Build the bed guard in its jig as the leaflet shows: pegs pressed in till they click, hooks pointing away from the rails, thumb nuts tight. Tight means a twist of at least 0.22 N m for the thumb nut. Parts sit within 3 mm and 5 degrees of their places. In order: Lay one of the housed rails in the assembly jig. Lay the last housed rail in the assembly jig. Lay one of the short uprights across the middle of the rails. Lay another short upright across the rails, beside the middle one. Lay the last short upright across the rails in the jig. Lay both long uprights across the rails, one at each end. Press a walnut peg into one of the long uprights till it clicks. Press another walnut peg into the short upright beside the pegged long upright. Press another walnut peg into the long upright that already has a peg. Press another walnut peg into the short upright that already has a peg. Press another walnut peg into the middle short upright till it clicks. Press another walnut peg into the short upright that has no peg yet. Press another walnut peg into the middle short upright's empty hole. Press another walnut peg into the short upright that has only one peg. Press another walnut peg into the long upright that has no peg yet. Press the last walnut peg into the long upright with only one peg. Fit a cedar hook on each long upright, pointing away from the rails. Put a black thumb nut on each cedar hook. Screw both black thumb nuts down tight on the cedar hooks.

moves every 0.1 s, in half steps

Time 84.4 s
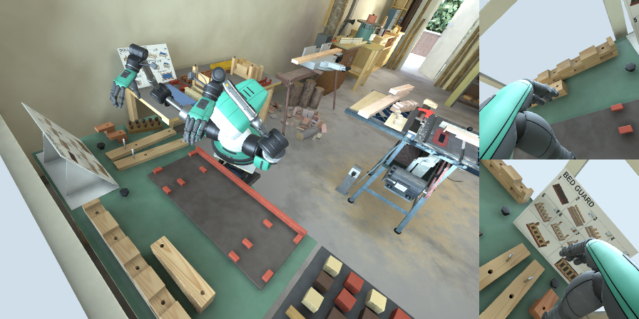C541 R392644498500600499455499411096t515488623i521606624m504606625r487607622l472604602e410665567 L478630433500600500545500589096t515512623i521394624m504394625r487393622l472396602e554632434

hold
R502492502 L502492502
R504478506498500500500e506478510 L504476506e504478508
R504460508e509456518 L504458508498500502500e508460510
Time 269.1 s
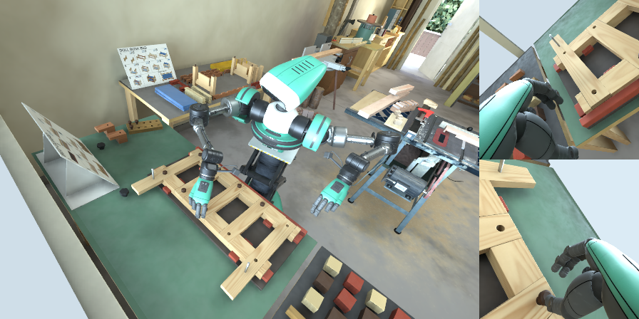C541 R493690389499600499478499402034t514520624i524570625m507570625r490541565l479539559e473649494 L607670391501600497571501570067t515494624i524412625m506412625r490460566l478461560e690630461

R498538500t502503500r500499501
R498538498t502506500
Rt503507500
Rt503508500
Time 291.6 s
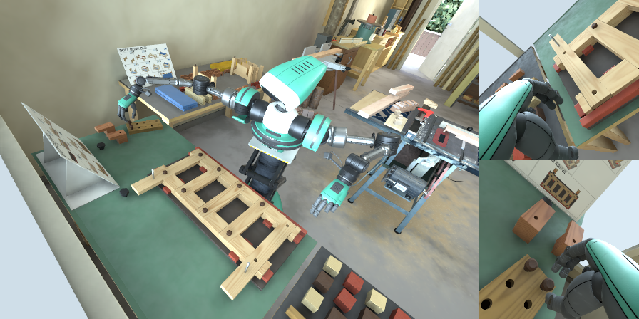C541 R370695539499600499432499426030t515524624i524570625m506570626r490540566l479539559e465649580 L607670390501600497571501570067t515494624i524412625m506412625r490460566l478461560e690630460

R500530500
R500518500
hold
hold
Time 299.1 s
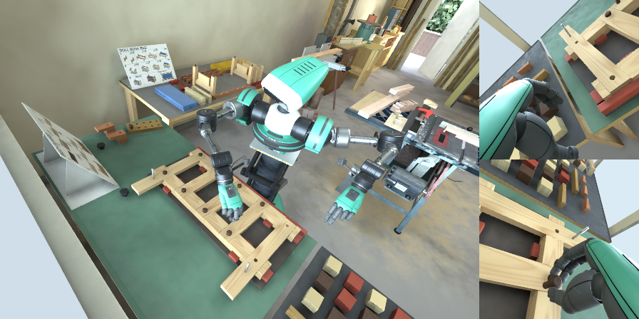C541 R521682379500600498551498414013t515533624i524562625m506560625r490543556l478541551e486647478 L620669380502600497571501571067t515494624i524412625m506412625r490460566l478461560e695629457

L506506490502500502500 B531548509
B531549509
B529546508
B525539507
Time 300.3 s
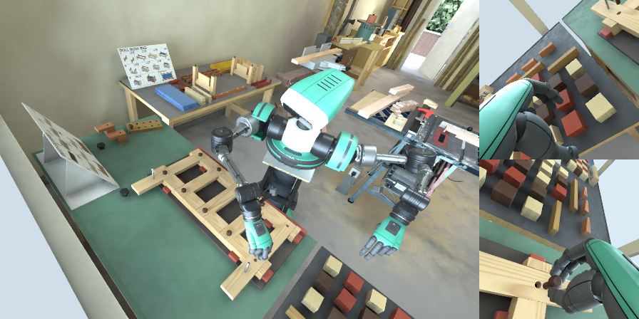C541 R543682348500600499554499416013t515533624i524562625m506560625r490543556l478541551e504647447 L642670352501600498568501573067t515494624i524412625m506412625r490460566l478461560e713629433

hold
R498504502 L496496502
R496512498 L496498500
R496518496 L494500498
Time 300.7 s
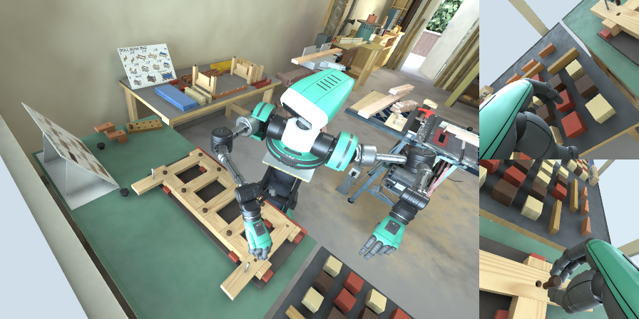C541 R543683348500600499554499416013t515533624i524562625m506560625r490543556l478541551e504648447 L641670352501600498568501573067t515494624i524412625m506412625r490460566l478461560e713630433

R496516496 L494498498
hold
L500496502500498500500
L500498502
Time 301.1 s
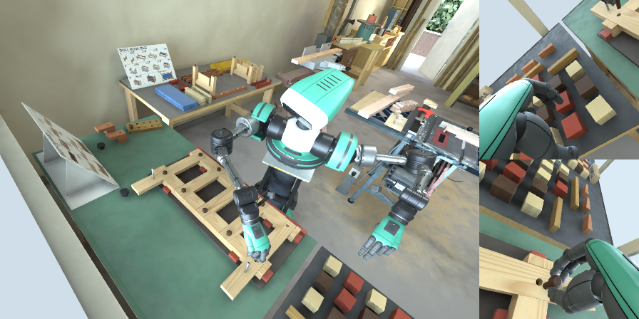C541 R542686348500600499554499416013t515533624i524562625m506560625r490543556l478541551e504649447 L640670352501600498568501574067t515494624i524412625m506412625r490460566l478461560e713630432

hold
R502502500
R508508502500500498500
R514512505502500494500
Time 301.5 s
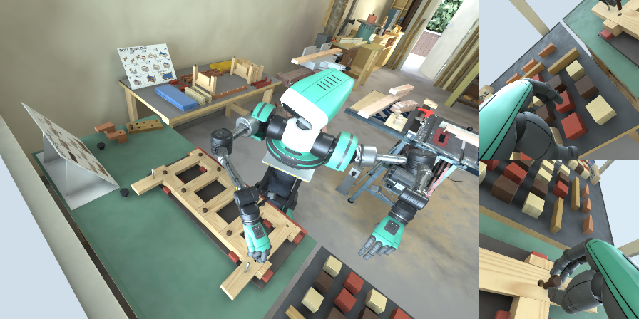C541 R543687348501600499554499416013t515533624i524562625m506560625r490543556l478541551e504649447 L640670352501600498567501574067t515494624i524412625m506412625r490460566l478461560e713630432

R512512502502500494500
R508510500
R504510500500500498500
R502512498
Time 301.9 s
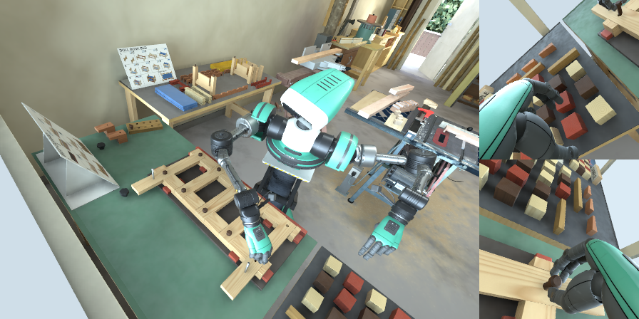C541 R545689348503600500554498416013t515533624i524562625m506560625r490543556l478541551e504651446 L640670352501600498567501574067t515494624i524412625m506412625r490460566l478461560e713630432

R500512498
R500512500
hold
hold
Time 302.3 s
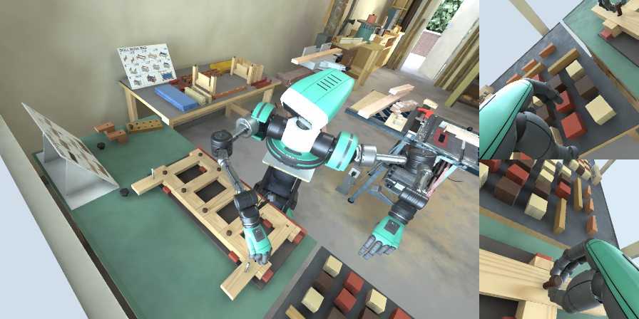C541 R545690348504600499554497416013t514534624i524562625m506561625r490543556l478541551e504651446 L640670352501600498567501574067t515494624i524412625m506412625r490460566l478461560e713630432

hold
R500502500
R500494500
R498484500
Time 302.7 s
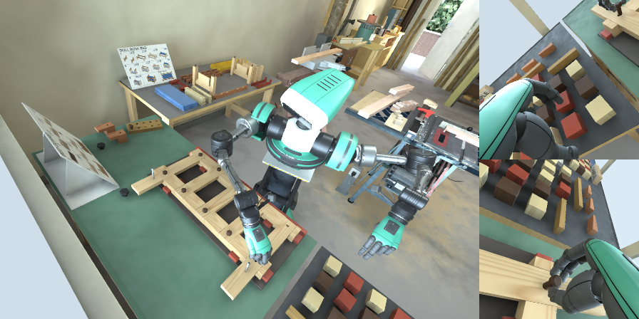C541 R545689348504600500554498416013t514534624i524562625m506561625r490543556l478541551e504651446 L640670352501600498567501574067t515494624i524412625m506412625r490460566l478461560e713630432

R494476502500500502500t502512496i499494498
R486478503498502506500
R484486505498502508500
R488494503
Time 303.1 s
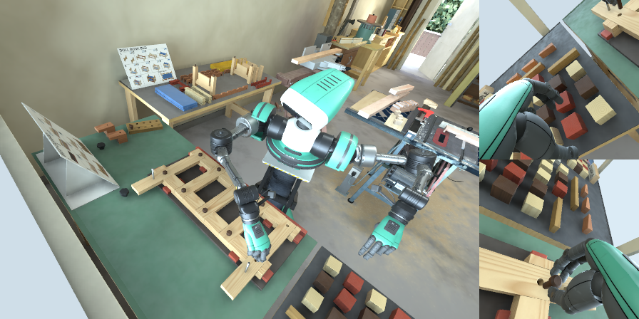C541 R542686348500600499553499415013t515534624i524562625m506561625r490543556l478541551e503649447 L640670352501600498567501574067t515494624i524412625m506412625r490460566l478461560e713630432

hold
hold
hold
R508506500500500498500
R514512501498500496500
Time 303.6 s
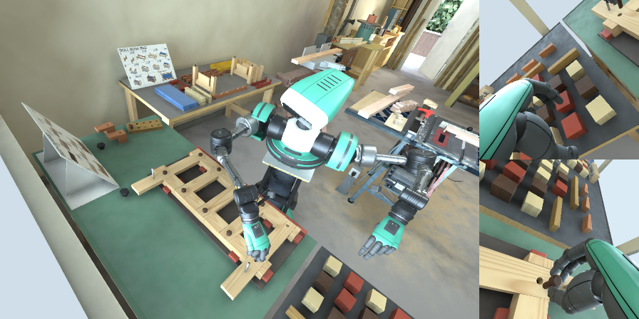C541 R542686348500600499553499415013t515534624i524562625m506561625r490543556l478541551e503649447 L640670352501600498567501574067t515494624i524412625m506412625r490460566l478461560e713630432

R514514499498500494500
R508510498
R504510498
R502510498
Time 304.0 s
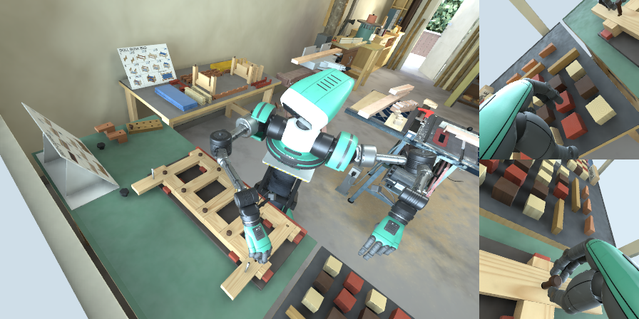C541 R545688348503600498553497415013t515534624i524562625m506561625r490543556l478541551e503651447 L640670352501600498567501574067t515494624i524412625m506412625r490460566l478461560e713630432

R500512498
R500512500
hold
hold
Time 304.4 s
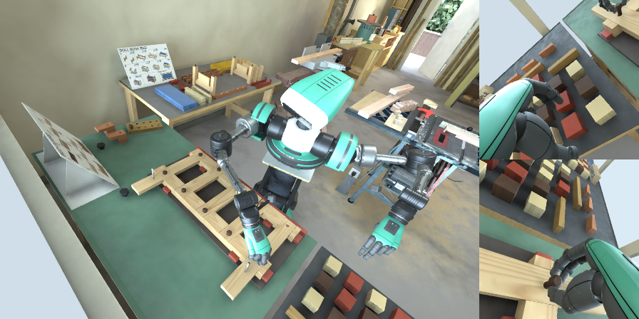C541 R545691348503600498553497415013t515534624i524562625m506561625r490543556l478541551e503652447 L640670352501600498567501574067t515494624i524412625m506412625r490460566l478461560e713630432

R500500500
hold
Rt502516494i498491497m500493497
R500506500t504528488i498485494m500487494r500500501l500500501e500496500
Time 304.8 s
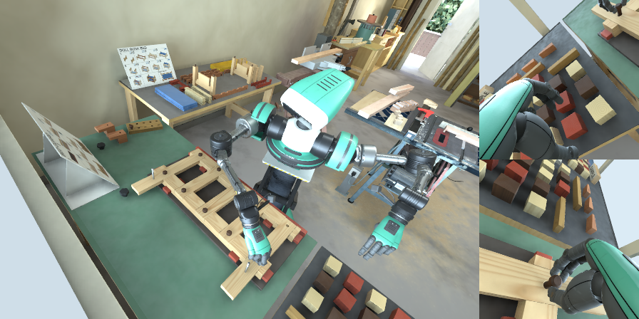C541 R545691347503600498553497415013t515534624i524562625m506561625r490543556l478541551e503652447 L640670352501600498567501574067t515494624i524412625m506412625r490460566l478461560e713630432

R500510500t503526489i498486495m500488495
R500508500t501509498i499495499m500496499r500499500
Rt500499500i499501500m499501500r500500499l500500499
Rt500498500i500502500m499501500
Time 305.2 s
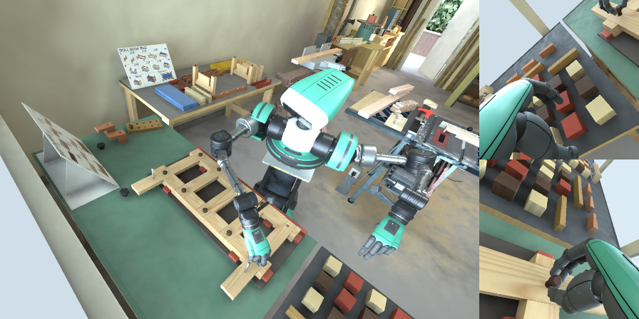C541 R545692347503600498553497415014t515533624i524563626m506561625r490542556l478542551e503652447 L640670352501600498567501574067t515494624i524412625m506412625r490460566l478461560e713630432

Rt500498500i500502500m500502500
Rt500498500i500502500m500502500
hold
Rr500500501l501500501
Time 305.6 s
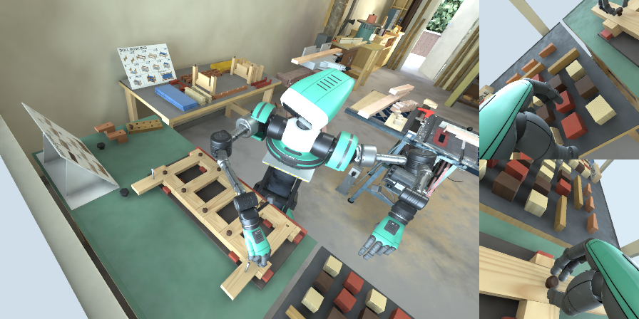C541 R545692347503600498553497415019t515531624i524565625m506564625r490543556l478542551e503652447 L640670352501600498567501574067t515494624i524412625m506412625r490460566l478461560e713630432

R500496500t500497500i500501500m500503500r500498503l501499504
R500486500t500494500i500504500m500506500r500498506l501499503
R502476498i500504500r500499504l501498505
R508476488500500502500m501503500r500500502l500500503
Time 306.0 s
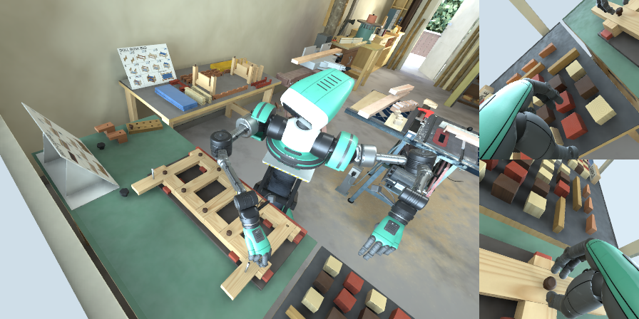C541 R545690347503600498553497415028t514526624i524568625m506569625r490541561l478540554e504651447 L640670352501600498567501574067t515494624i524412625m506412625r490460566l478461560e713630432

R515482479502500504500r500500502l500500503
R519492475502500506500t501499500l500500503
R517504477r500500502l500500502
R511516486500500504500r500500502
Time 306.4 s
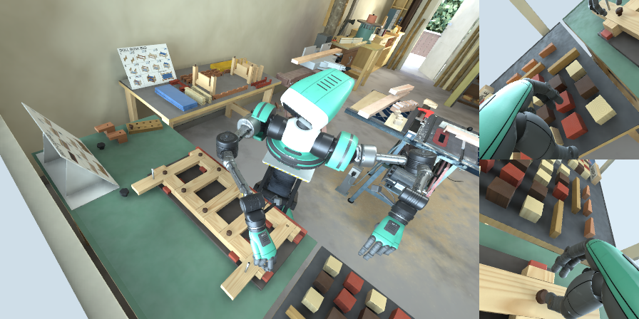C541 R548688343500600499553499415030t515524624i524569625m507569625r490541563l478540558e510650442 L640670352501600498567501574067t515494624i524412625m506412625r490460566l478461560e713630432

R502524494r500500502l501500501
R500526500r500500502
R500526500r500500502
R498534500t499499501l500499501
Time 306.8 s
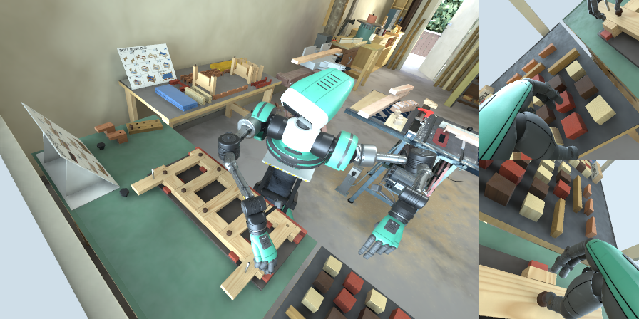C541 R549690342499600499553499415029t515525623i524569625m507569625r490541565l479540559e512651442 L640669353501600497567501574067t515494624i524412625m506412625r490460566l478461560e713630432

R498538498
R496540498
hold
Rt501498502
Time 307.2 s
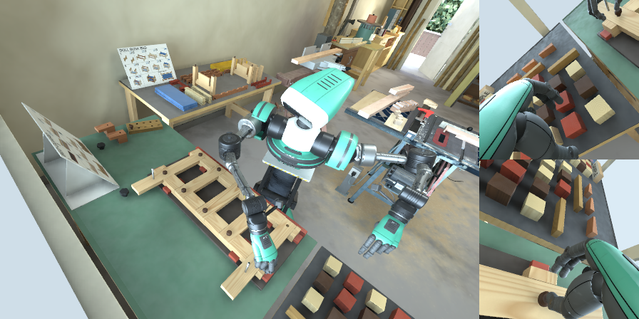C541 R549691342498600499553500415029t514525623i524569625m507569625r490541566l478539560e512651441 L641669353501600497567501574067t515494624i524412625m506412625r490460566l478461560e713630432

Rt501497502
Rt502497502
R496542496t502496502
R494544496
R494546496
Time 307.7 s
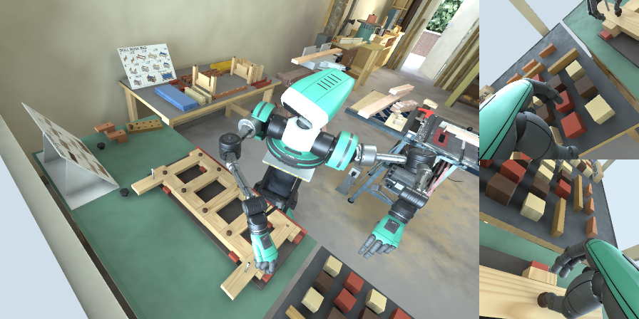C541 R549690342498600499553500415030t514525624i524569625m507569625r490541566l478539560e513651441 L641669353501600497567501574067t515494624i524412625m506412625r490460566l478461560e713630432

R494548498
Rt502496501
hold
Rt503496502
Rt503495502
hold
R496538498
R498528498t504495502
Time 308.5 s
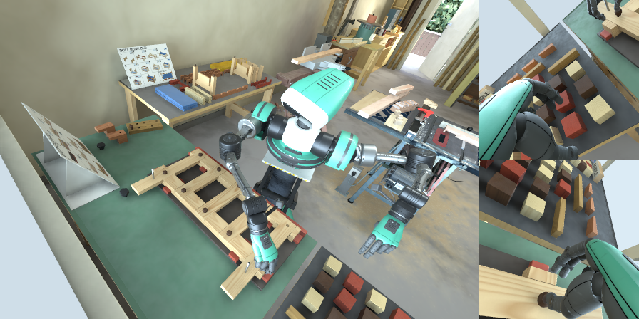C541 R549690342498600499553500415029t514525624i524569625m507569625r490541566l478539560e513651441 L641669353501600497567501574067t515494624i524412625m506412625r490460566l478461560e713630432

R498520500t504494502
R500514502
R502514506t504495501e486502507
Re488502507
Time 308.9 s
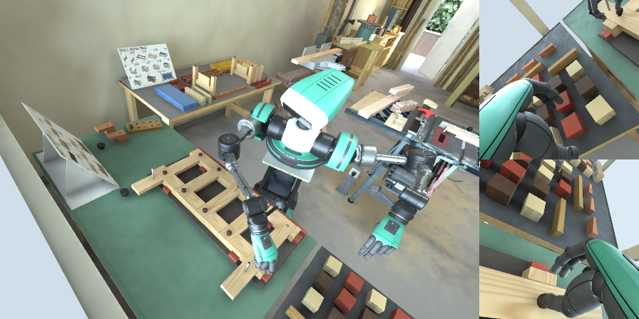C541 R549690342498600499553500415031t514523625i524569625m507569625r490541566l478539560e512650441 L640670352501600498567501574067t515494624i524412625m506412625r490460566l478461560e713630432

R502514506t505496500
hold
hold
Rt504498500
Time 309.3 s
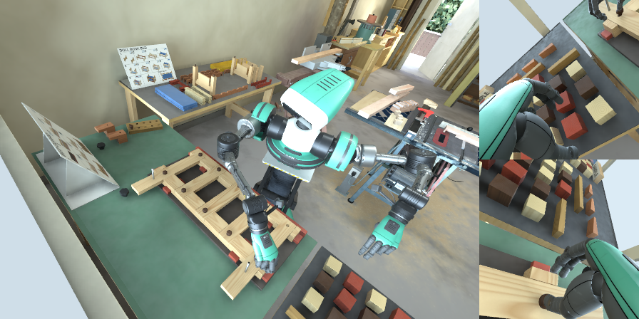C541 R549690343498600499553500415033t515521625i524569625m507569625r490541566l478539560e511650442 L640670352501600497567501574067t515494624i524412625m506412625r490460566l478461560e713630432

Rt504499500
Rt504500500
R500510500t504501500
R500502500500500498500
R498492498500498498500t503502500
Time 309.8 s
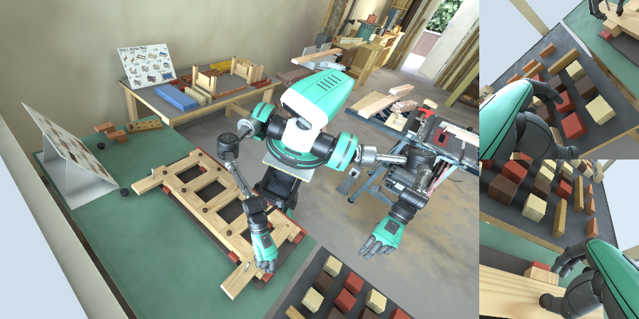C541 R549690343498600499553500415033t517521625i524569625m507569625r490541566l478539560e511650442 L640670352501600498567501574067t515494624i524412625m506412625r490460566l478461560e713630432

R491488488500488498500
R481492477498480500500t498502500
R481504477500478500500t497501500
R485514483500482500500t497501500
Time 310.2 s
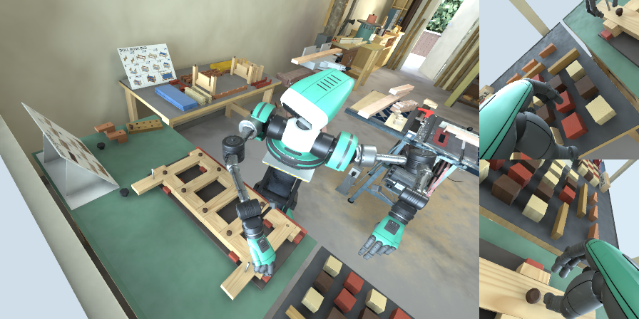C541 R546689339499600499562500422031t517523625i524569625m507569625r490541566l478539560e517650439 L640670352501600498567501574067t515494624i524412625m506412625r490460566l478461560e713630432

R492522492
R496524498
R500518502
R504508504
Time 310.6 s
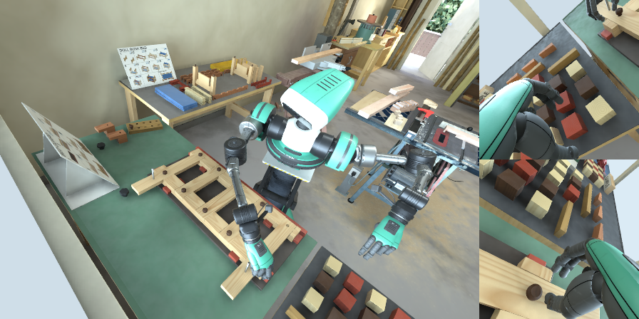C541 R546694338499600499566500424031t515524625i524569625m507569625r490541566l478539560e519652438 L640670352501600498567501574067t515494624i524412625m506412625r490460566l478461560e713630432

R506502504
R506500506
R504500506
R504500506
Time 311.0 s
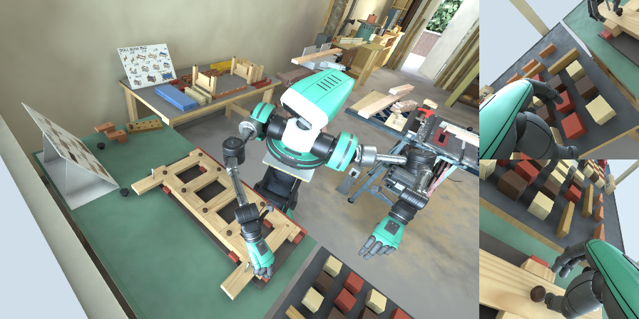C541 R546694339499600499565500424031t515524625i524569625m507569625r490541566l478539560e517652439 L640670352501600498567501574067t515494624i524412625m506412625r490460566l478461560e713630432

R504500504
R504500504
R502490500
R500482500
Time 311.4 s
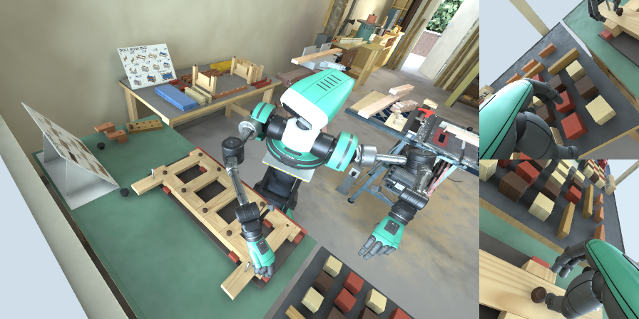C541 R547693340499600499565500424031t515524625i524569625m507569625r490541566l478539560e517652439 L640670352501600498567501574067t515494624i524412625m506412625r490460566l478461560e713630432

R502472502
R506474508
R511480514
R515492517
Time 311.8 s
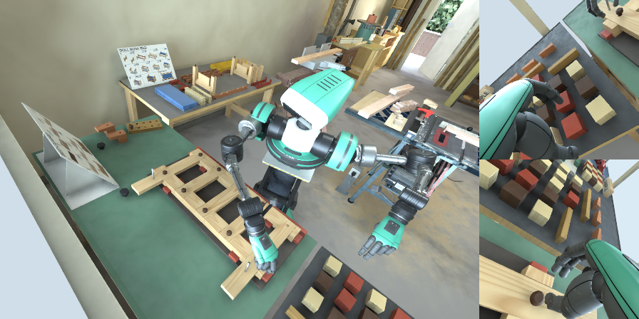C541 R549688342499600499565500424031t515524625i524569625m507569625r490541566l478539560e515651440 L640670352501600498567501574067t515494624i524412625m506412625r490460566l478461560e713630432

R511498512e486494507
hold
hold
hold
R500506500
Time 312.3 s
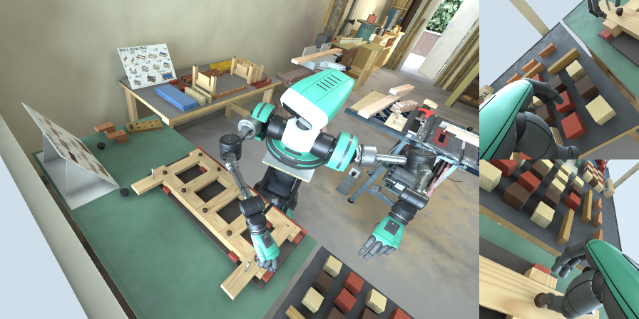C541 R550688343499600499565500424031t515524625i524569625m507569625r490541566l478539560e513650440 L640670352501600498567501574067t515494624i524412625m506412625r490460566l478461560e713630432

R500512500
R500516500
R500516500
R498516500
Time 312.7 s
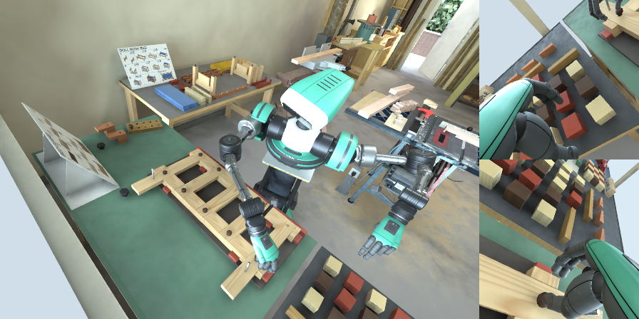C541 R550690343499600499565500424030t515524625i524569625m507569625r490541566l478539560e513651440 L640670352501600498567501574067t515494624i524412625m506412625r490460566l478461560e713630432

R498520500
R498526500
R498528498t500499500
R498528498
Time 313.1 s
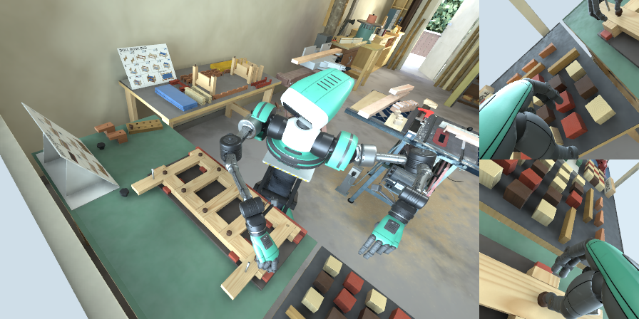C541 R550690343499600498565500424030t515525624i524569625m507569625r490541566l478539560e514651440 L640669353501600497567501574067t515494624i524412625m506412625r490460566l478461560e713630432

R498528498
Rt501498501
hold
R498526498
R498512498
R496498496t501498502
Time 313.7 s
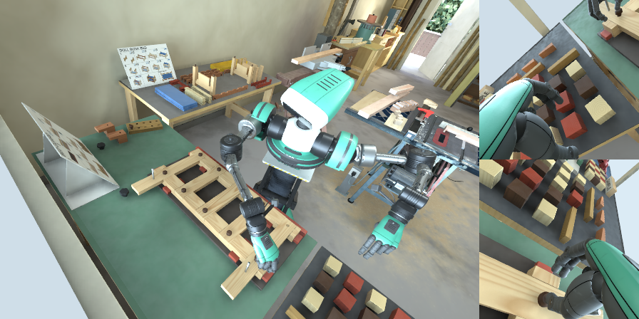C541 R550691343498600499565500424030t514524624i524569625m507569625r490541566l478539560e514651440 L640670353501600497567501574067t515494624i524412625m506412625r490460566l478461560e713630432

R488492490
R483490483
R481498481
R485508483t500501499
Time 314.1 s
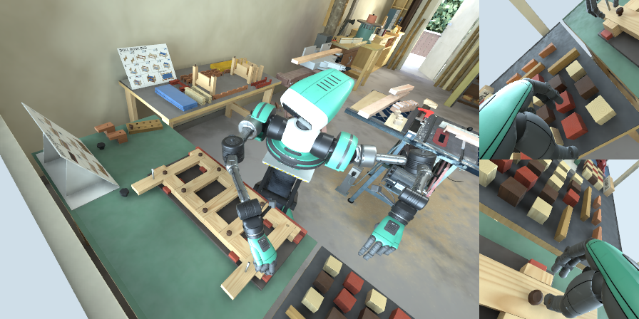C541 R547689340499600499566500424032t515522625i524569625m507569625r490541566l478539560e517650439 L640670352501600498567501574067t515494624i524412625m506412625r490460566l478461560e713630432

R490520490
R496524496
R500518502
R504508506
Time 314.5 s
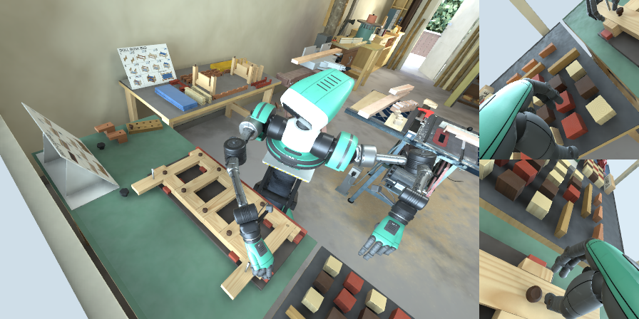C541 R546694339499600499565500424031t516523625i524569625m507569625r490541566l478539560e519652438 L640670352501600498567501574067t515494624i524412625m506412625r490460566l478461560e713630432

R506502506
R506500506
R506500506
R506500506
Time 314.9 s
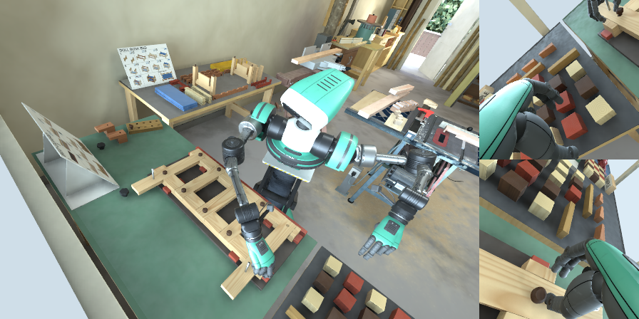C541 R547694340499600499565500424031t515523624i524569625m507569625r490541566l478539560e517653439 L640670352501600498567501574067t515494624i524412625m506412625r490460566l478461560e713630432

R506500506
R504498506
Rt501500500
hold
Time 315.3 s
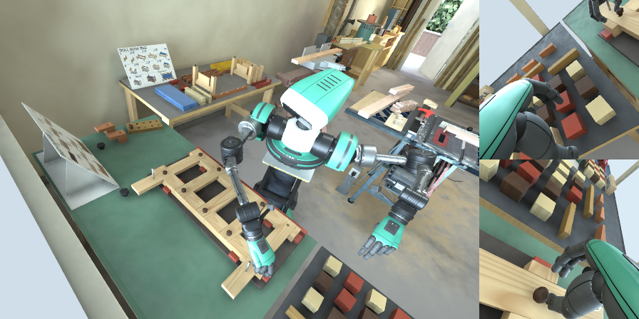C541 R547694341499600499565500424030t514524624i524569625m507569625r490541566l478539560e515653440 L640670352501600498567501574067t515494624i524412625m506412625r490460566l478461560e713630432

R502500502
hold
Rt503499500
R496496496
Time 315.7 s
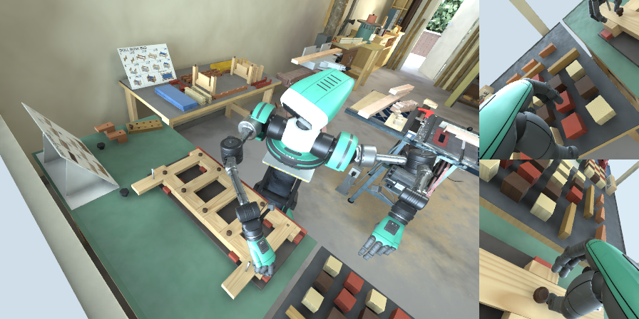C541 R548694341499600499566500424030t513524624i524569625m507569625r490541566l478539560e515653440 L640670352501600498567501574067t515494624i524412625m506412625r490460566l478461560e713630432

R492490492
R494476494t503499501
R500468502t500500501
R509474512t499500500
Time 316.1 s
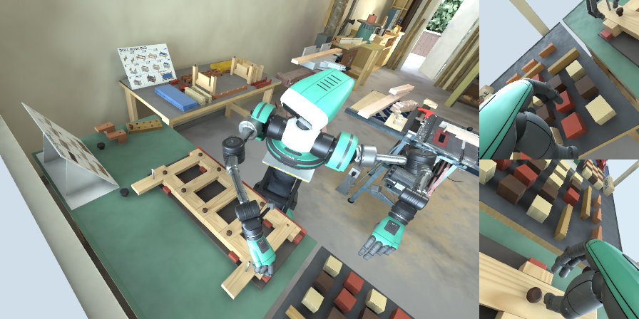C541 R547691340499600499565500424031t516523625i524569625m507569625r490541566l478539560e517651439 L640670352501600498567501574067t515494624i524412625m506412625r490460566l478461560e713630432

R515486519e478490511
R513502515
R508514508
R504524504
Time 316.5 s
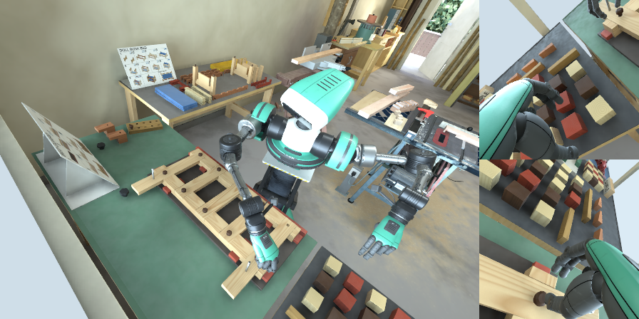C541 R549689343499600499565500424031t515523624i524569625m507569625r490541566l478539560e513651440 L640670352501600498567501574067t515494624i524412625m506412625r490460566l478461560e713630432

R502522502
R500524502
R498528500t500501500
R498528498
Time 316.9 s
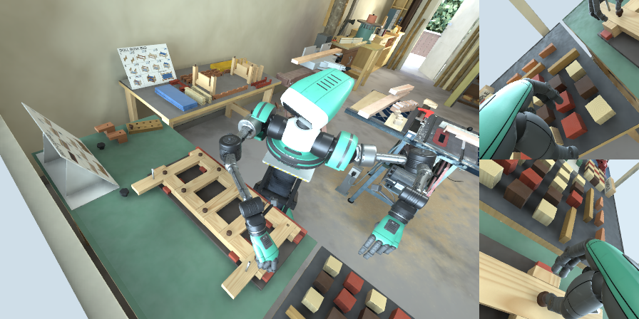C541 R550691343499600499565500424030t514524624i524569625m507569625r490541566l478539560e513652441 L640670353501600497567501574067t515494624i524412625m506412625r490460566l478461560e713630432

Rt501500501
hold
hold
R500516500t502500501
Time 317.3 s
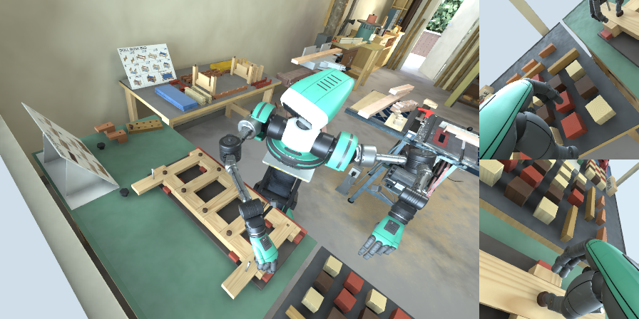C541 R550692343499600499565500424030t514524624i524569625m507569625r490541566l478539560e513652441 L640670352501600498567501574067t515494624i524412625m506412625r490460566l478461560e713630432

R500520498
R498522498
R498522500t502500500
hold
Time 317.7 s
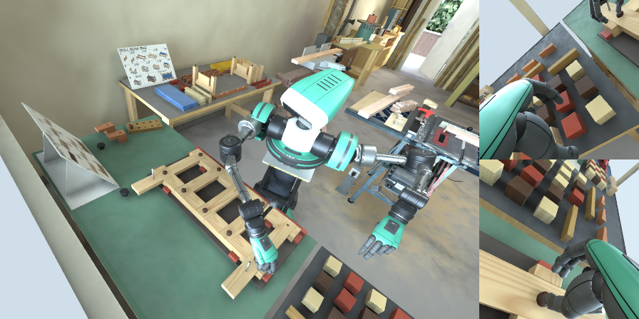C541 R550693343499600499565500424030t514524625i524569625m507569625r490541566l478539560e514652440 L640670352501600497567501574067t515494624i524412625m506412625r490460566l478461560e713630432

hold
hold
R500512498 L492500502
R498502500t503499501 L482500505
R490486510500502498500 L465500513
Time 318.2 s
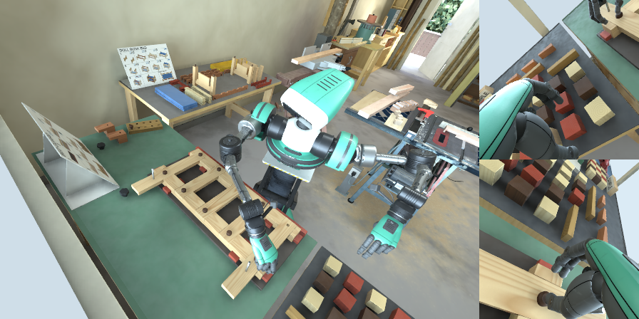C541 R549693343498600499565500424030t514524624i524569625m507569625r490541566l478539560e513652440 L639670353501600498567501574067t515494624i524412625m506412625r490460566l478461560e713630432

R479470523498508498500 L457500518500502500500
R458466544498516498500t500500499e430484547 L461498520
R441478564500522500500t498500499e415486565 L473498515
R427490577500526500500e409492580 L486498507
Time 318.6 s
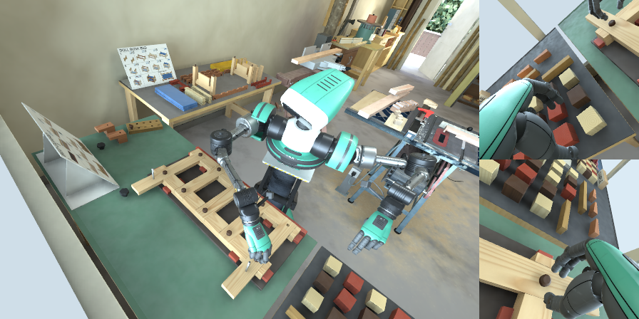C541 R544688349499600499559499420031t517524625i524569625m507569625r490541566l478539560e501650449 L632670356501600497568501573067t515494624i524412625m506412625r490460566l478461560e712632428

R422498583500528500500e414496589
R420502587502530498500e422496597
R420500587502530498500e434496597
R420500587502530500500e444498598
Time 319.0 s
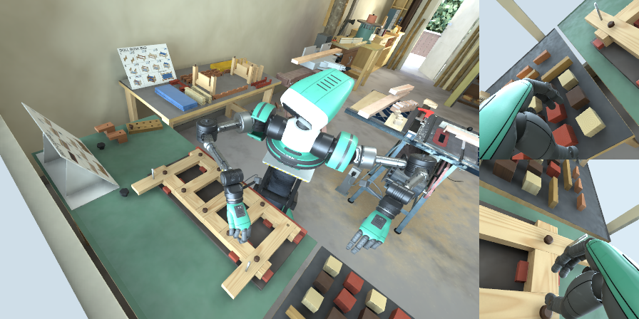C541 R528688366499600498542499409031t515523624i524569625m507569625r490541566l478539560e485649468 L631670356501600497568501573067t515494624i524412625m506412625r490460566l478461560e712633428

R420500585502528500500e454498598 L500500502
R418500585502528500500e462498603
R418500585502530500500e472498599
R418500585502530500500e478498603
